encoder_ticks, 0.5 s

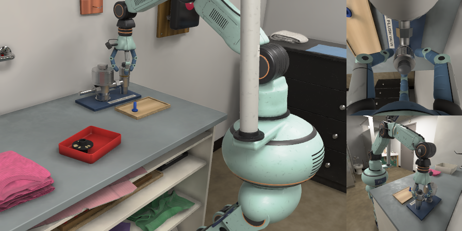R joints 0 43 65 0 64 33, 613 -3 125, -1 0 -100, 83 -56 -1, 53, tips 0 -34 146, 30 17 146, -30 17 147. Torso joints 268. Base. Camera -522 1157 607, 55 -74 -39, -79 -61 7
2053,2538,2791,2052,2774,2427,53,0,-34,146,30,17,146,-30,17,147,268,0,0,2048

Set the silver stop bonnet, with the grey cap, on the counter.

2053,2539,2789,2052,2776,2940,45,0,-30,146,25,14,145,-25,14,146,268,0,0,2048
